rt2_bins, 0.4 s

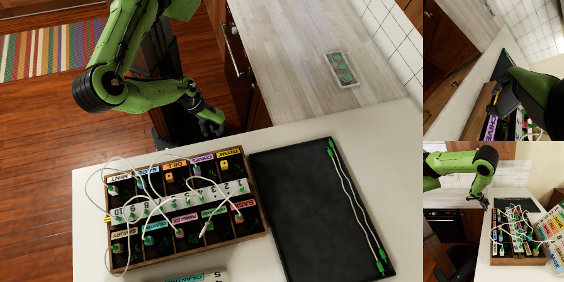R 337 -314 1050, 8 -37 -93, 86 50 -12, 15, tips 15 26 124, 15 69 125, 6 43 74, -10 40 66. Base. Camera 546 -717 1934, -20 38 -90, 91 42 -2

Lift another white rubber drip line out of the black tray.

0 128 128 128 128 128 128 214 128 128 128 128 128 128 128 128 128 128 128 128 128 128 171
